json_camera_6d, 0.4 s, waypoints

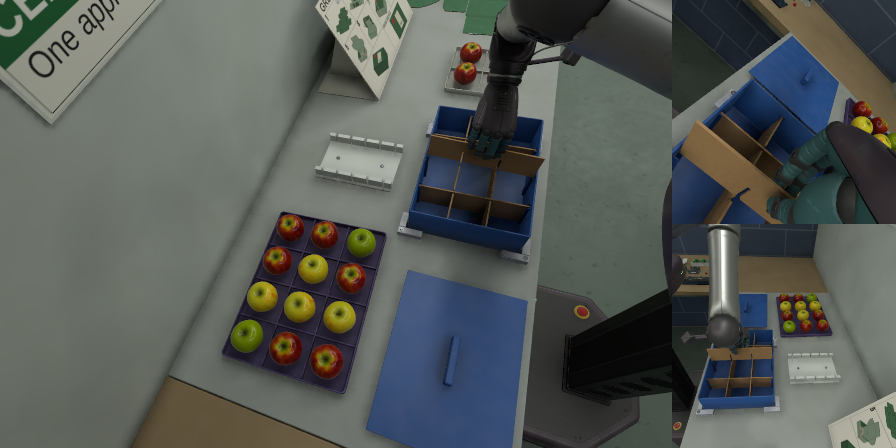R 330 -154 776, 9 51 86, -24 84 -48, 0, tips 15 39 124, 21 54 126, 4 53 125, -12 51 121, -28 51 109. Base. Camera 770, -13 -48 -87
{"arm": {"position": [0.330, -0.154, 0.776], "rotation": [0.966, 0.165, -0.199, -0.243, 0.845, -0.477], "gripper": 0.000, "thumb": [0.015, 0.039, 0.124], "index": [0.021, 0.054, 0.126], "middle": [0.004, 0.053, 0.125], "ring": [-0.012, 0.051, 0.121], "little": [-0.028, 0.051, 0.109]}, "base": [0.000, 0.000, 0.000]}

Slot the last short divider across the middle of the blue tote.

{"arm": {"position": [0.330, -0.147, 0.791], "rotation": [0.963, 0.152, -0.224, -0.245, 0.841, -0.482], "gripper": 0.000, "thumb": [0.016, 0.048, 0.122], "index": [0.020, 0.049, 0.124], "middle": [0.004, 0.052, 0.124], "ring": [-0.012, 0.050, 0.121], "little": [-0.028, 0.050, 0.109]}, "base": [0.000, 0.000, 0.000]}
